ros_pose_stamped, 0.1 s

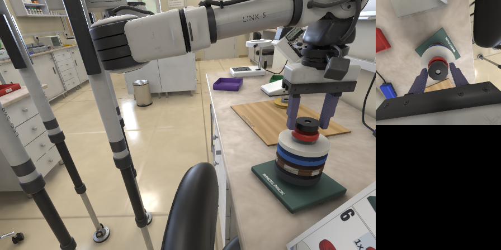R 524 -497 928, 0 0 -100, -91 42 0, 54. Base. Camera 176 -765 1140, 26 84 -47, 94 -34 -8
pose: {position: {x: 0.5237, y: -0.4966, z: 0.9284}, orientation: {x: -0.537, y: 0.843, z: 0.000, w: 0.001}}
gripper: {position: 0.0540}
base: {forward: 0.0000, left: 0.0000, turn_left: 0.000}

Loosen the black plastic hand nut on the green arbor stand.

pose: {position: {x: 0.5237, y: -0.4966, z: 0.9284}, orientation: {x: -0.313, y: 0.950, z: 0.000, w: 0.001}}
